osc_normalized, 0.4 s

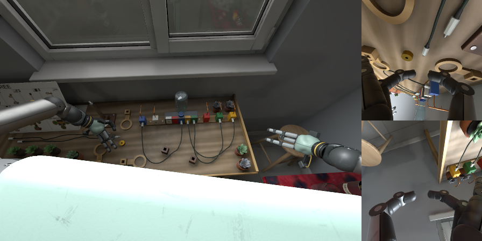R 429 -462 937, 62 12 -77, -3 99 13, 21, tips 0 -20 129, 23 102 129, 0 19 130, -23 103 129. L 396 418 818, 6 -50 -86, 94 31 -12, 22, tips 0 21 129, 23 -103 129, 0 -19 131, -23 -102 129. Base. Camera 118 8 1555, 48 6 -87, 12 -99 0

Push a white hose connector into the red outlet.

[0.000, 0.002, 0.001, 0.000, 0.000, 0.000, 0.66, 0.000, 0.000, 0.000, 0.000, 0.000, 0.000, 0.000, 0.000, 0.000, 0.000, 0.000, 0.000, -0.018, 0.073, -0.145, 0.013, -0.024, -0.073, 0.66, 0.000, 0.000, 0.000, 0.000, 0.000, 0.000, 0.000, 0.000, 0.000, 0.000, 0.000, 0.000, 0.000, 0.000, 0.000]
